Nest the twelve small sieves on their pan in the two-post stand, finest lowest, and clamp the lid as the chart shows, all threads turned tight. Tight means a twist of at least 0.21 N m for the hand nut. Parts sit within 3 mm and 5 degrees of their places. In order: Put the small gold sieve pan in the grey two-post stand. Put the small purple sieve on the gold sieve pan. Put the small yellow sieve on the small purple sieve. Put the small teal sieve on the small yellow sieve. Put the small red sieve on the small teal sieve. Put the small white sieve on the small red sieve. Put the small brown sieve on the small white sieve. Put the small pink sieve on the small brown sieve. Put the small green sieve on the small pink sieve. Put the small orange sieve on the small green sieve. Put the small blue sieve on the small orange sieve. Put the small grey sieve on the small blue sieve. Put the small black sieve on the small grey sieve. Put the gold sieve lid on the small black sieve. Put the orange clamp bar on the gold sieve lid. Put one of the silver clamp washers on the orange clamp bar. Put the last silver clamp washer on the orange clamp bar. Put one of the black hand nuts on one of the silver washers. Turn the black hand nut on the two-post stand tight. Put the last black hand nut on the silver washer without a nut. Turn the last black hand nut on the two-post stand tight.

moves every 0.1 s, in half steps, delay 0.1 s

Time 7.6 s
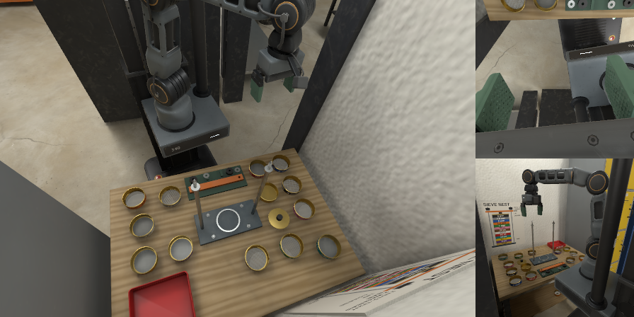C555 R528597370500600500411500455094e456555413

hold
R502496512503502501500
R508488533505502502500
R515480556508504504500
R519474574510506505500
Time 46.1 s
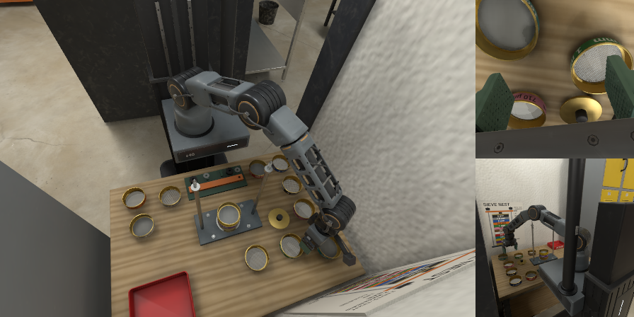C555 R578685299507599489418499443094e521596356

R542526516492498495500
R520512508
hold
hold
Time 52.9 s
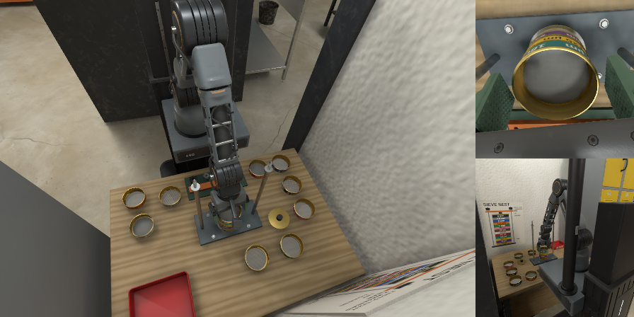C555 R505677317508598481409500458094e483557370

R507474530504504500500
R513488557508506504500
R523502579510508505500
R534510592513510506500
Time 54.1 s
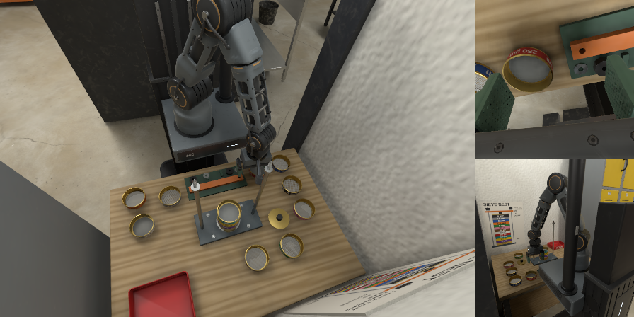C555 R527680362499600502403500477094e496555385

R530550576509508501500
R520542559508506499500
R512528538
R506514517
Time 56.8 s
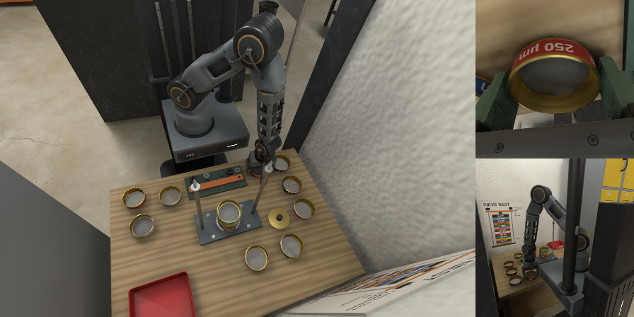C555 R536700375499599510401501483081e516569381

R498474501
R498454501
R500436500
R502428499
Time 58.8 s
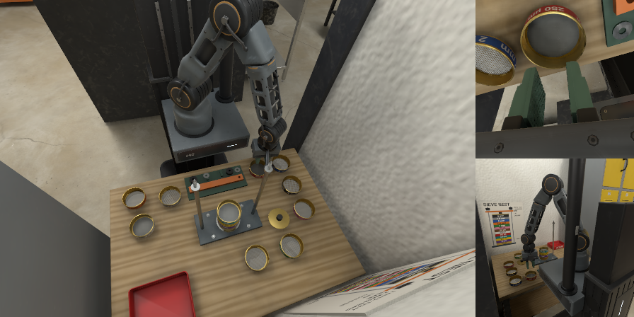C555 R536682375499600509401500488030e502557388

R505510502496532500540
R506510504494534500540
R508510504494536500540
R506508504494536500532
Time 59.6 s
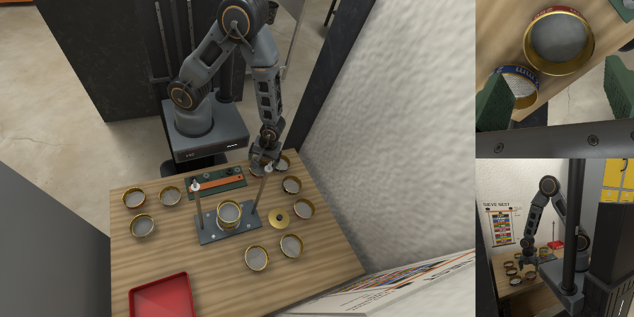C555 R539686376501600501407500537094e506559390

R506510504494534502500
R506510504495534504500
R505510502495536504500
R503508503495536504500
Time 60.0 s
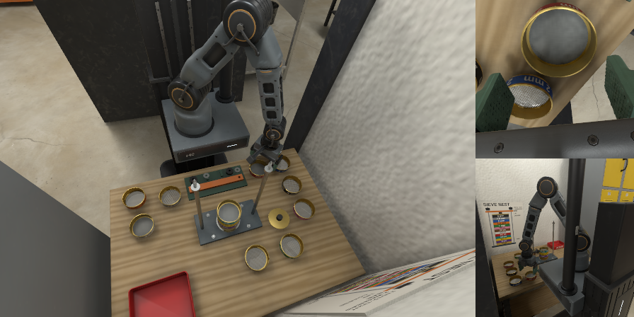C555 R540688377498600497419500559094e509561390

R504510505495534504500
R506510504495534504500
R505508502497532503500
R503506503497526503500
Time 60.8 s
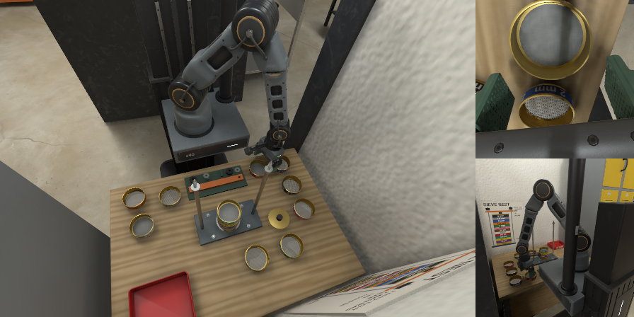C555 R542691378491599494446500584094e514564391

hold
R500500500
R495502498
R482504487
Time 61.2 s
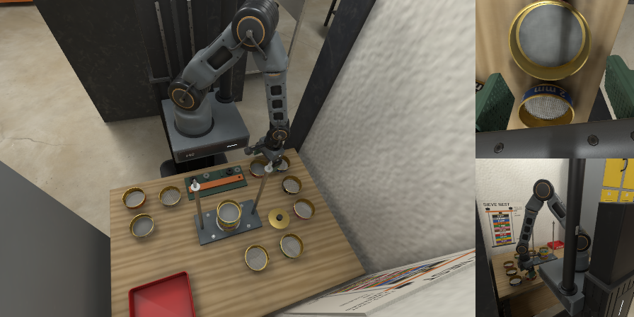C555 R541691378492600495446500584094e514564391

R471510479
R473524480
R481534488
R490536495
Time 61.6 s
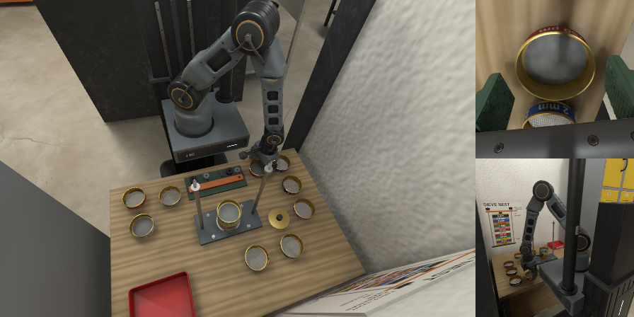C555 R536695374492600495446500584094e514565388

R497530497
R500516500
R500504500
hold
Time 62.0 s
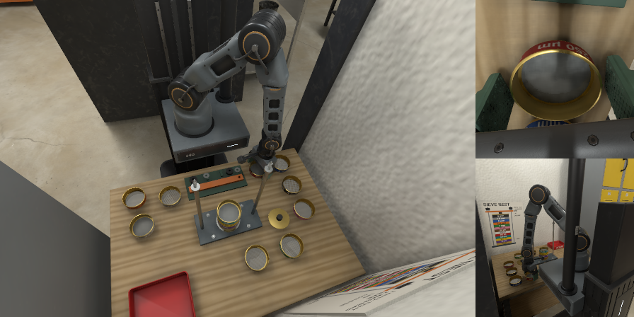C555 R536700374492600495446500584094e518569386

R500500500500500500460
R500500500500500500460
R500500500500500500460
R500500500500500500460
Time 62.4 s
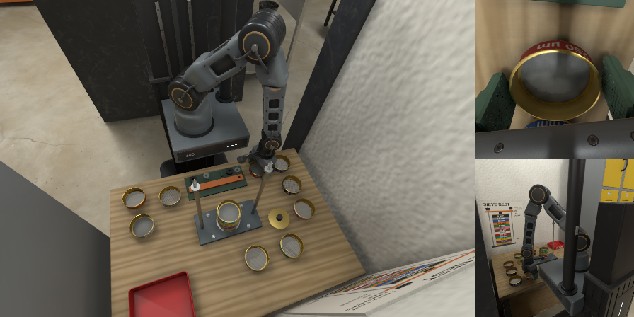C555 R536700374492600495446500584083e518569386

R500500500500500500490
R500500500500500500490
R500496500500500500490
R500486500
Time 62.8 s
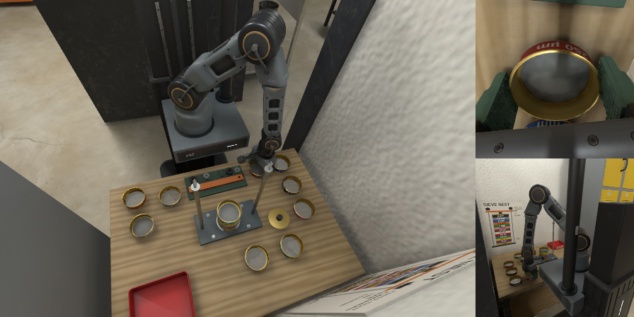C555 R536700374492600495446500584081e518569386

R500470500
R500450500
R500436500
R500430500
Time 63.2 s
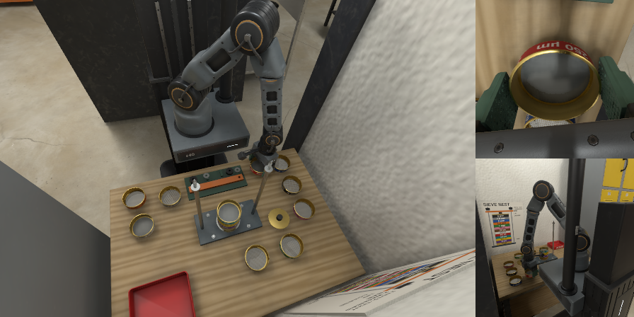C555 R536692374492600494446500584081e514564388

R500436500
R500464500
hold
hold
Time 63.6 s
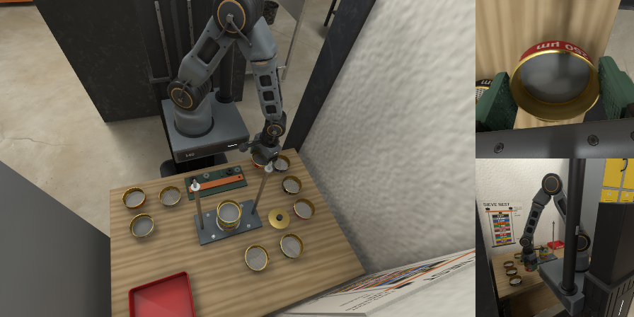C555 R535682374492600494446500584081e504557392

hold
R488492485500490500500
R477486468500480500500
R466482455500472500500
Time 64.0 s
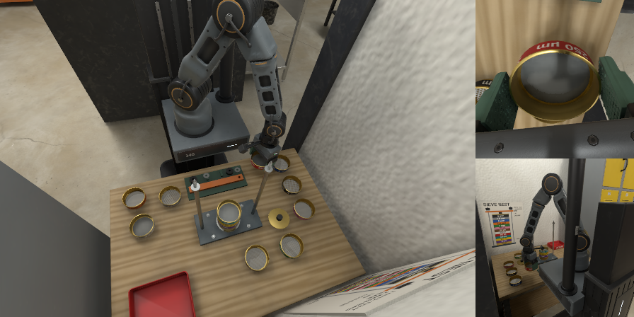C555 R534681372492600494442500582081e503557391

R460480449498466501500
R458478445498462501500
R457476441498462501500
R457476441499462503500
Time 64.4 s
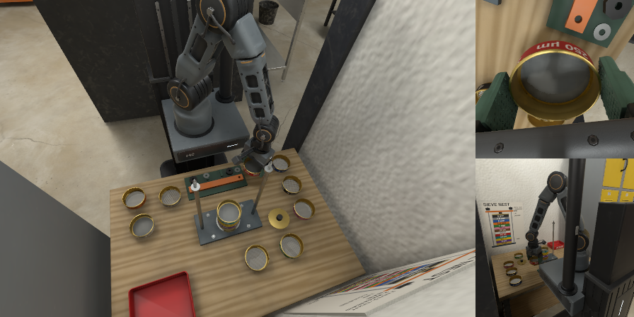C555 R526677361494599492424501565081e495554389

R457478441499462503500
R457478441498462501500
R459478441498462501500
R460478438498462501500
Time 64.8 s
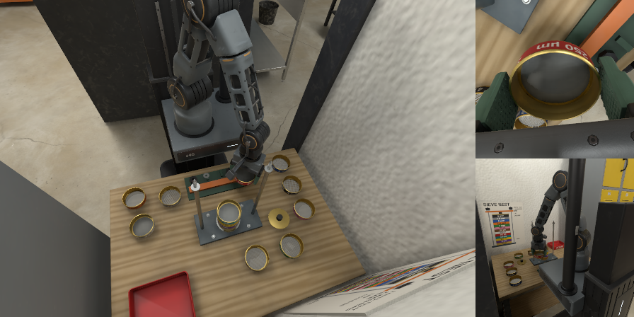C555 R516672349496599490409500542081e488552387

R462480437498462501500
R464484437498462501500
R467486435500460500500
R474488431500462500500
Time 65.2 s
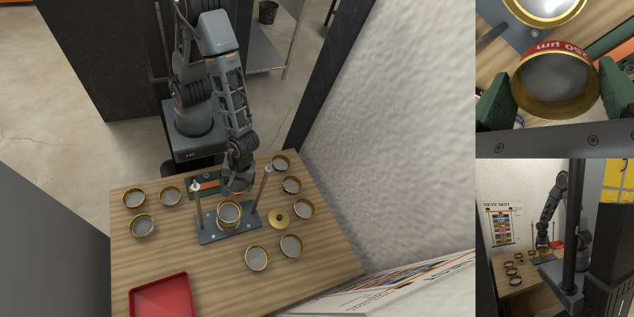C555 R508668336499599488401500515081e482551385

R481490430500464500500
R486498435501466502500
R494504443501470502500
R498516460500480500500
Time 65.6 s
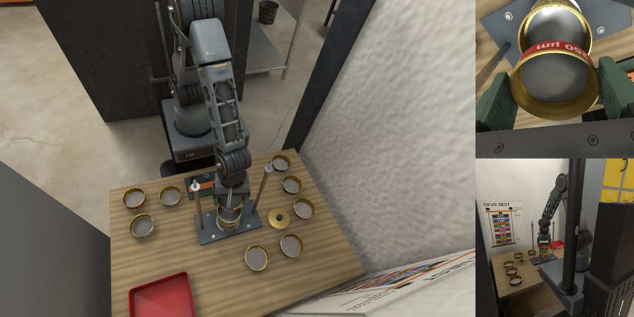C555 R504667322501599489401500489081e481553379

R500526477500488500500
R500526489
R500518496
R500512500
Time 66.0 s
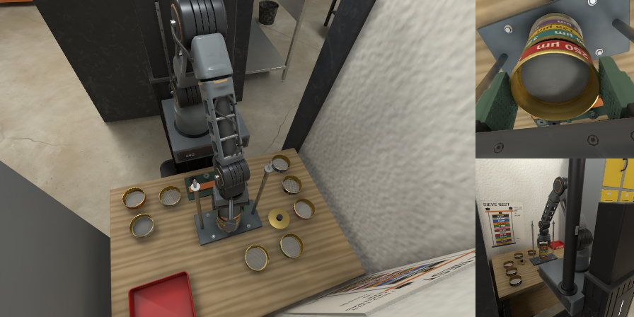C555 R504672318502599490402500481081e483556372

R500510500
R500508500
R500506500
hold
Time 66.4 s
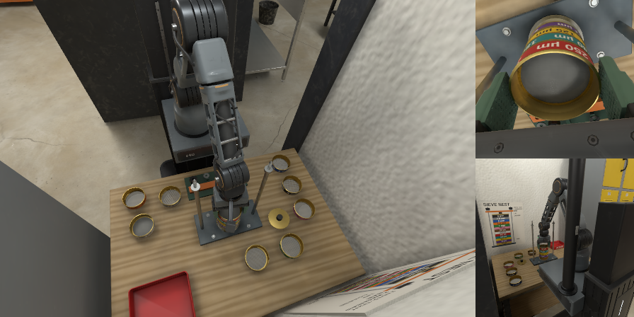C555 R504674318502599489402500481081e484557370

hold
R500502500500500500514
hold
hold
hold
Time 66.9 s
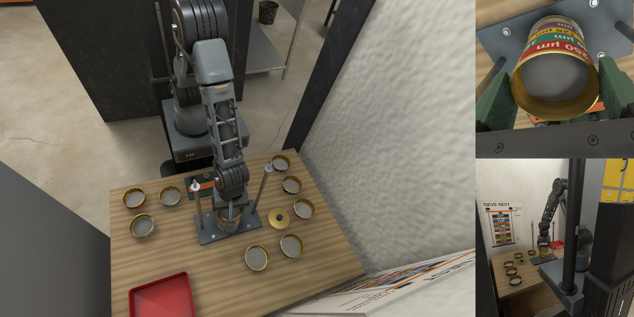C555 R504674318502599489402500481085e484557370

hold
hold
R500494500
R500476500
R498456501
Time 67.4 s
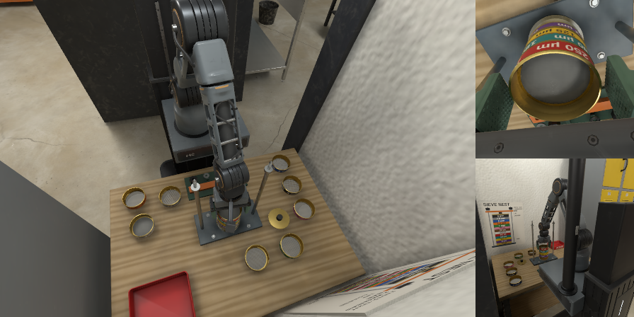C555 R504674318502599489402500481094e484557370

R494454507
R484464514
R464480528500498500500
R441492541
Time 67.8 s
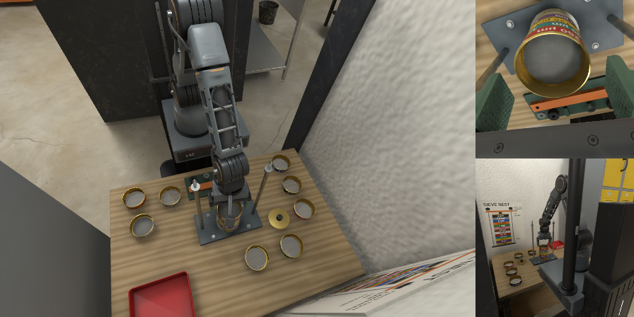C555 R503666319502599489402500481094e480554377

R418504539502498499500
R403512527503496501500
R396520513503496501500
R396526502503496501500
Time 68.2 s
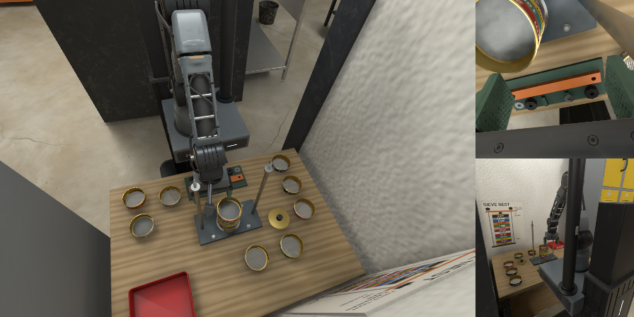C555 R487666327502599490402500479094e474551383

R398536491505496502500
R400542484505496502500
R401546479505496502500
R402548479505496502500
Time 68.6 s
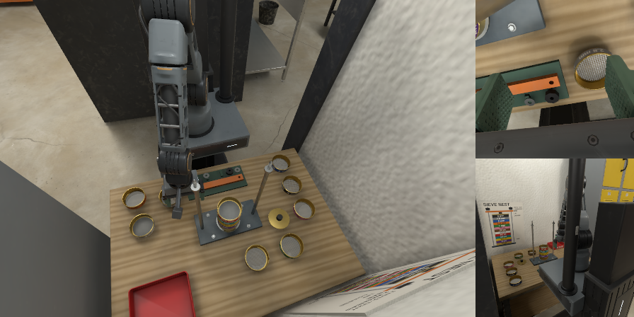C555 R466673326502600493403501476094e467553376

R404548478506496504500
R404550476506496504500
R406548477505496502500
R407546479503496503500
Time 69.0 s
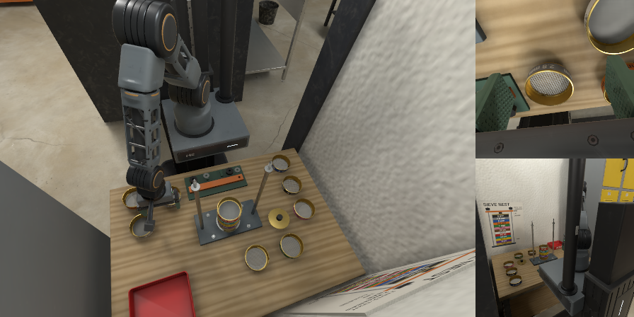C555 R446682322501600497404500473094e457560364

R421538482
R441530486503498501500
R469516492
hold
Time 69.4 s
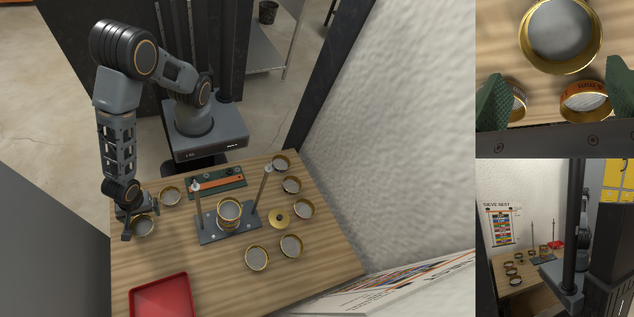C555 R430690318501600500404500471094e447568357

R500500500
hold
hold
hold
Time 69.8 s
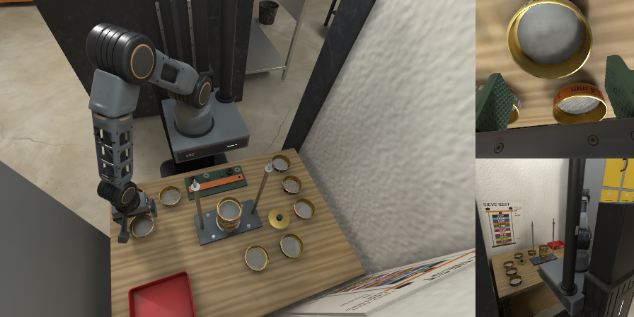C555 R428691318500600500404500471094e446568357

hold
R501500497
hold
hold
hold
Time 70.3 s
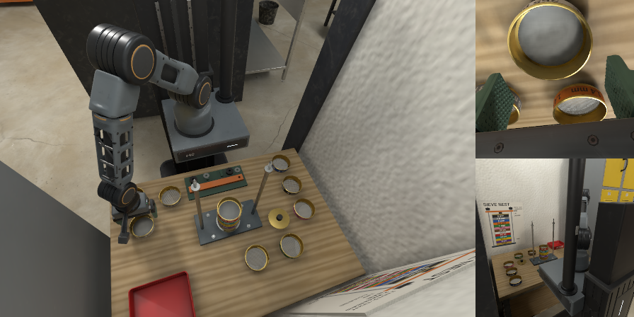C555 R428691318500600500404500471094e446569357

R505504485
R509512473499500503500
R509522473
R506532483
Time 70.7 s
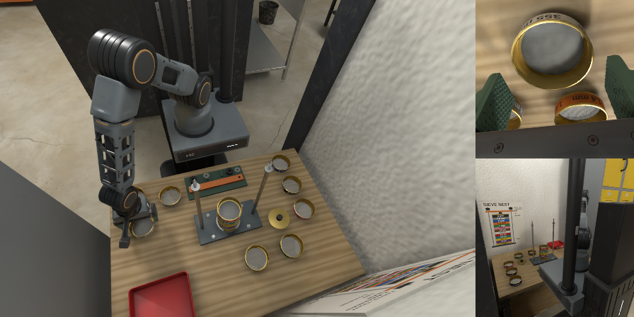C555 R430693314499600500404499471094e447570355

R503534490
R500530496
R499518498
R500506500
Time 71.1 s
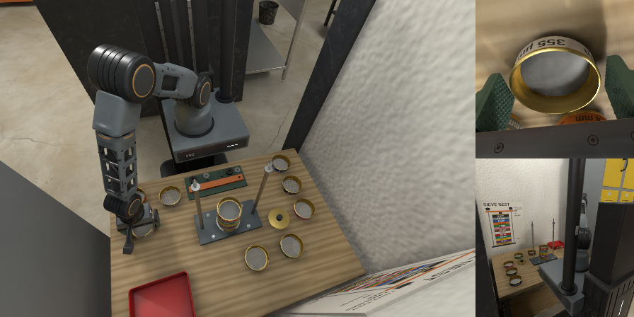C555 R430699312499600500404499471094e446575350

hold
R501498502500500500460
R500500500500500500460
R500500500500500500460
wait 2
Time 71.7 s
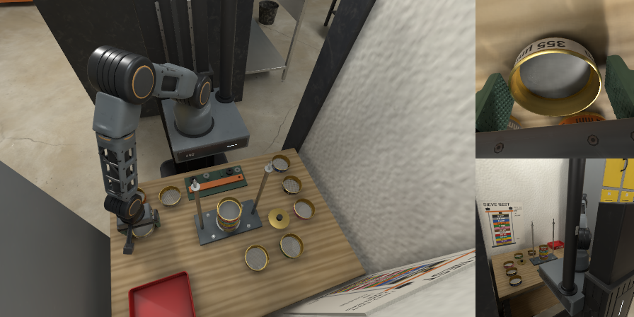C555 R430700312499600500404499471094e446575350

R500500500500500500460
R500500500500500500490
R500500500500500500490
R500498500500500500490
R500488500
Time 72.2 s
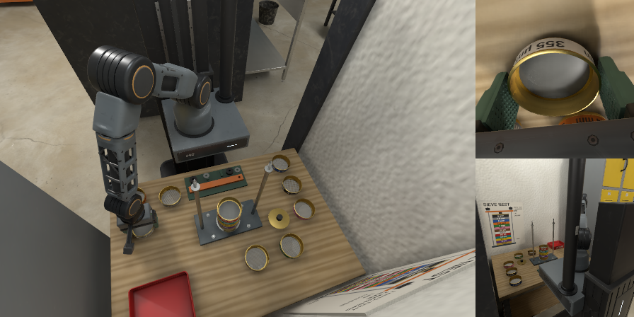C555 R430699312499600499404499471080e446575350

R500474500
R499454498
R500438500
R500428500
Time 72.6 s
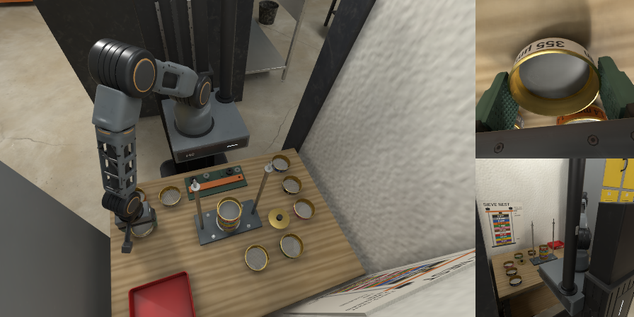C555 R430694312499600499404499471080e447572353

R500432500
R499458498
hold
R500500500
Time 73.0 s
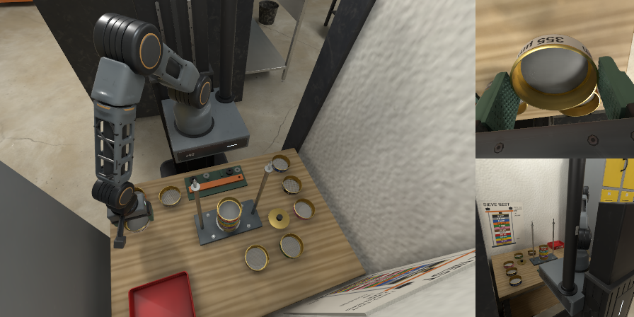C555 R430681312499600499404499471081e450565360

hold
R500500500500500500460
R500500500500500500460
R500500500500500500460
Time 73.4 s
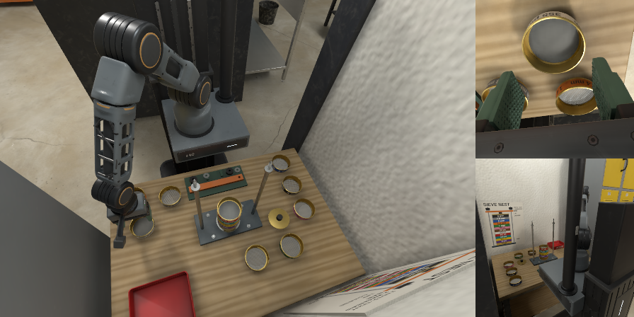C555 R430681312499600500404499471070e450565360

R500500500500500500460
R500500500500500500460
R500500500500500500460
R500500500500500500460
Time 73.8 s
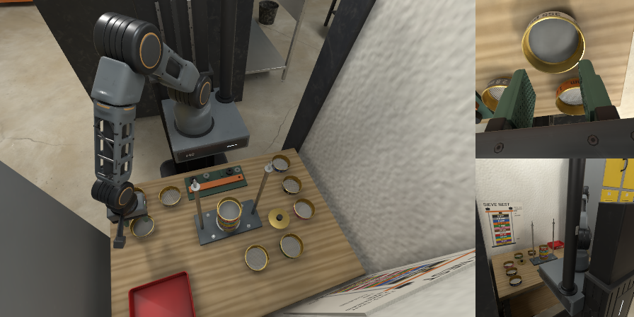C555 R430682312499600500404499471042e450565360

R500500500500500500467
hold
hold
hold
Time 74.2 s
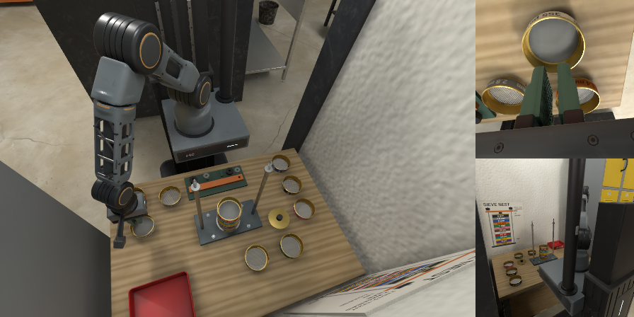C555 R430682312499600500404499471006e450565360

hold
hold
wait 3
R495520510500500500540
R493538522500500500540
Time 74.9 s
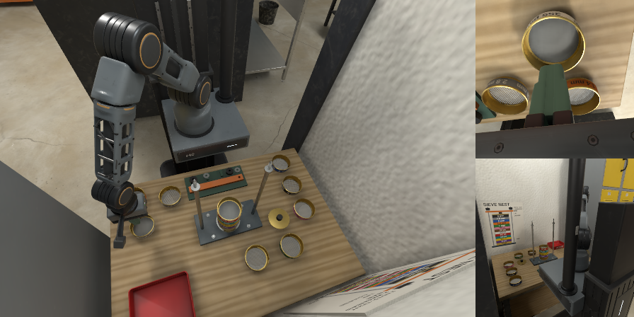C555 R430682312499600500404499471000e450565360

R491546529502502499540
R495540525499502498540
R497524516500500500540
R498508507500500500540
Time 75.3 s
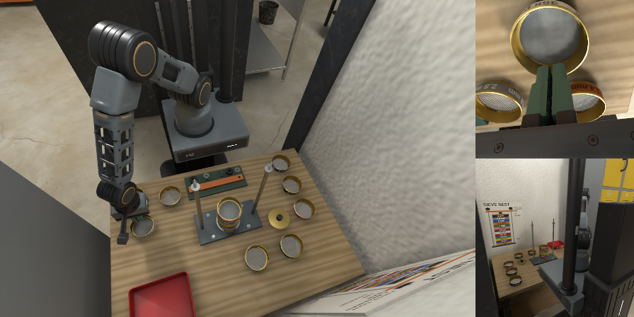C555 R429690317500600500404500472006e447568357

R500500500500500500540
R500500500500500500540
R500500500500500500540
R500500500500500500540
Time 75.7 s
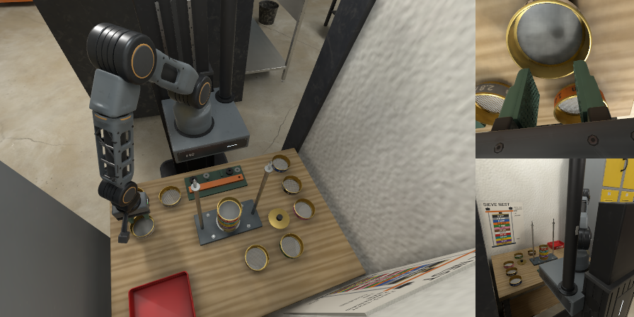C555 R428691318500600500404500472042e446568357

R500500500500500500540
R500500500500500500534
hold
hold
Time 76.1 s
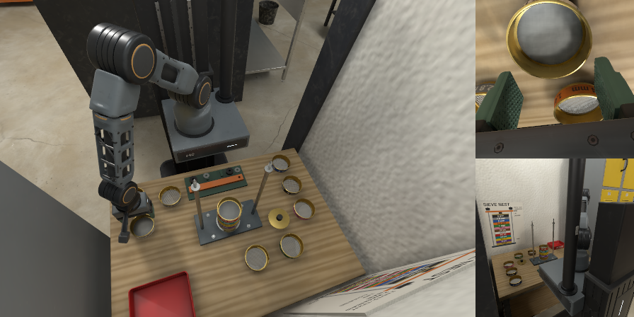C555 R429691318500600500404500472078e446568357

hold
hold
R504504483
R510510469
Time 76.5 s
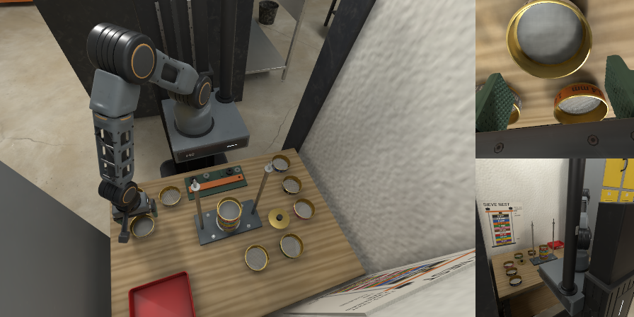C555 R429691318500600500404500472094e446568357

R510522471
R508532480
R503534490
R500532496
